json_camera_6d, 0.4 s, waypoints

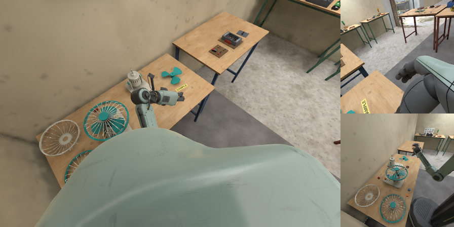R 10 -132 794, 10 -34 94, 95 31 1, 105, tips 20 -7 149, 30 115 150, 8 119 150, -14 48 80. Base. Camera 915, 0 -46 -89
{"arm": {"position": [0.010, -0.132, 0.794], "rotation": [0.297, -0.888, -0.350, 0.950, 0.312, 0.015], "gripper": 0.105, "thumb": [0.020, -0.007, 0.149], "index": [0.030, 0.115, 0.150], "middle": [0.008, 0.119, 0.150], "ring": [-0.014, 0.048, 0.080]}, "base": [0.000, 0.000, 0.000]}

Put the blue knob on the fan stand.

{"arm": {"position": [-0.004, -0.071, 0.814], "rotation": [0.205, -0.975, -0.083, 0.979, 0.205, 0.010], "gripper": 0.073, "thumb": [0.020, 0.011, 0.149], "index": [0.031, 0.099, 0.150], "middle": [0.008, 0.101, 0.150], "ring": [-0.013, 0.048, 0.080]}, "base": [0.000, 0.000, -0.001]}
